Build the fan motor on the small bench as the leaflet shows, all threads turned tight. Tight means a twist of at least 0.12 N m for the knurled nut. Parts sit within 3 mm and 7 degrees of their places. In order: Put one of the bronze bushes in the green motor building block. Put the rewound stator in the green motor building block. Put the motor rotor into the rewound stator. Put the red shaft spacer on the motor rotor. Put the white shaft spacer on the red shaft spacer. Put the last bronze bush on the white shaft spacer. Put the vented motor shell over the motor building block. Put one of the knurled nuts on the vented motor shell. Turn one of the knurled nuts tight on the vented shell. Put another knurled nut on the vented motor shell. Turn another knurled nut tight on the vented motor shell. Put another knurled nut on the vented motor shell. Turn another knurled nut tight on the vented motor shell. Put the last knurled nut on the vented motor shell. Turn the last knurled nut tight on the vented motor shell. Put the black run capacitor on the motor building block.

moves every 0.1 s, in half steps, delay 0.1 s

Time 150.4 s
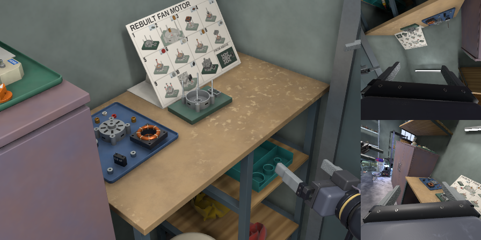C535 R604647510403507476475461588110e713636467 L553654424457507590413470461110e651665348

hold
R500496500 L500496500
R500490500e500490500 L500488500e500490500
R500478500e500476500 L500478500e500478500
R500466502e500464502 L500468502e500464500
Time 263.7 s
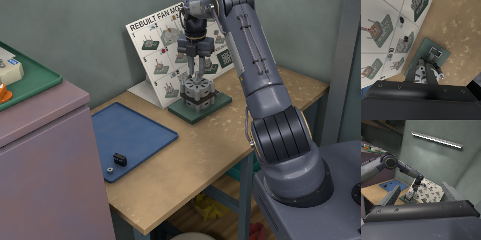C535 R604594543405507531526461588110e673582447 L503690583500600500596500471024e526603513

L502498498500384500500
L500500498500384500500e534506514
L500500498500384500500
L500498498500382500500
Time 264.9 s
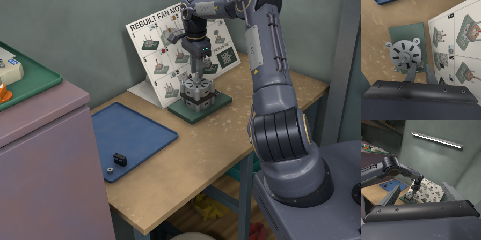C535 R604594543405507531526461588110e673582447 L503690583500600500442500582024e542606520

L500500498500382500488
L500500498502384500500
L500498498502392500500
L498498498500428500500
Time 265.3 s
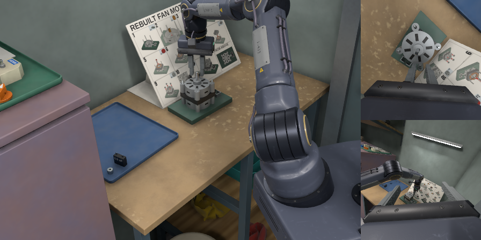C535 R604594543405507531526461588110e673582447 L503690583500600500401500515024e548610522

L500498498500472500500
hold
hold
L496498497500500500495
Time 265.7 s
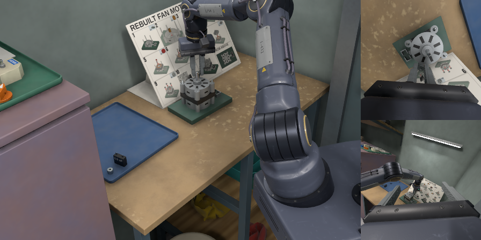C535 R604594543405507531526461588110e673582447 L504690583500600500402500482016e549611522

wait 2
L496498497500548502500
L496498497500592502500
L496498497500616500500e479488493
L496498497500616500500
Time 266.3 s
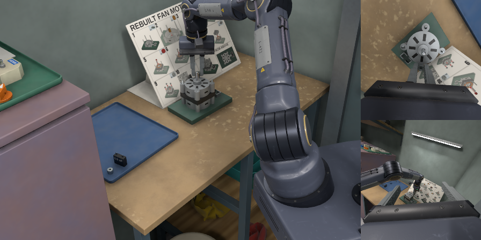C535 R604594543405507531526461588110e673582447 L504690583500600500401500512016e548609522

L496498497500616500500
L496498497500618500500
L496498497500618500500
L496498497500616500500
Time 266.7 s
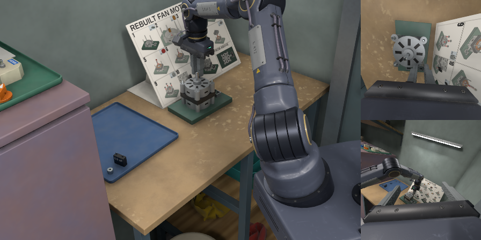C535 R604594543405507531526461588110e673582447 L504690583500600500441500581016e543606520

L496498497500616500500
L496498497500618500500e475494492
L496498499500618500500
L496498499500616500500
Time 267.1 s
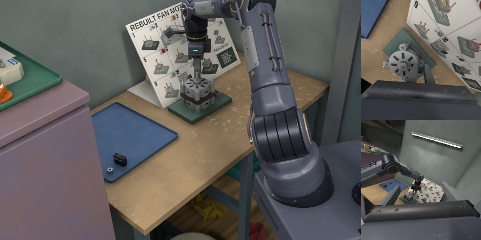C535 R604594543405507531526461588110e673582447 L504690583500600500519500598016e538604517

L496498499500618500500
L496498499500616500500
L496498499502618500500
L496498499502618500500
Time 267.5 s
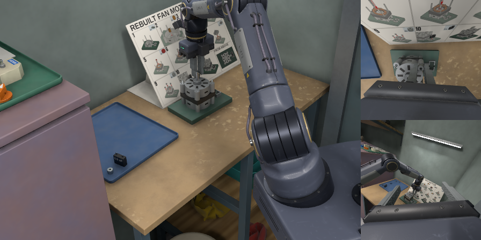C535 R604594543405507531526461588110e673582447 L504690583500600499585500553016e532603516

L496498499502616500500
L496498499500616500500
L496498499500618500500e479500493
L496498499502618500500
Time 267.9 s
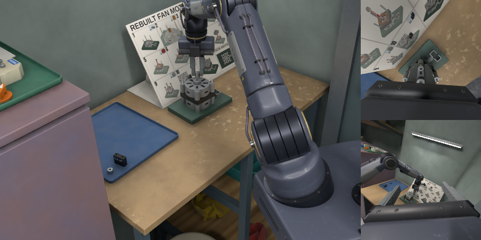C535 R604594543405507531526461588110e673582447 L504690583500600500597500475016e526603513

L496498499502618500500
L496498499502616502500
L496498497502618502500
L496498497500618500500
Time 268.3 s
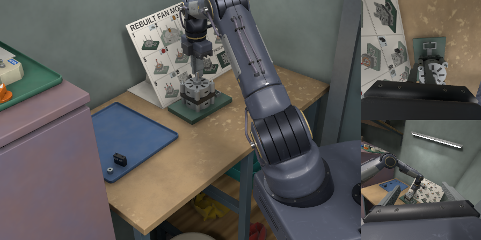C535 R604594543405507531526461588110e673582447 L504691583500600500548500412016e521603512

L496498497500616500500
L496498499500616500500
L496498499500616500500
L496498499502612500510
